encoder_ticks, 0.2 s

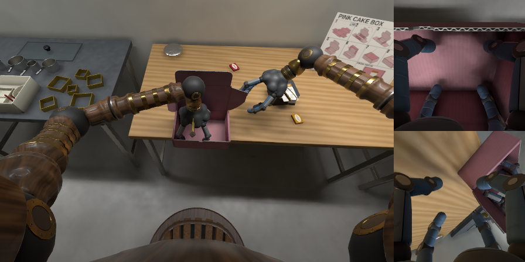R joints 57 73 -98 87 113 -70 -68, 675 -209 128, -14 63 -76, 4 77 63, 89, tips 0 -54 179, 55 0 179, 0 54 179, -55 0 179. L joints 35 56 -96 107 56 -95 28, 567 37 33, -1 0 -100, -71 70 1, 119, tips 0 69 179, 69 0 179, 0 -69 179, -69 0 179. Torso joints 362. Base. Camera 106 2 810, 50 3 -86, 5 -100 0
2695,2878,928,3043,3334,1254,1276,89,0,-54,179,55,0,179,0,54,179,-55,0,179,2450,2687,956,3268,2687,970,2362,119,0,69,179,69,0,179,0,-69,179,-69,0,179,362,0,0,2048

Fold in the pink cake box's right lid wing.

2695,2878,928,3042,3335,1254,1275,89,0,-54,179,55,0,179,0,55,179,-55,0,179,2454,2678,941,3255,2671,987,2354,120,0,70,179,70,0,179,0,-70,179,-70,0,179,362,0,0,2048
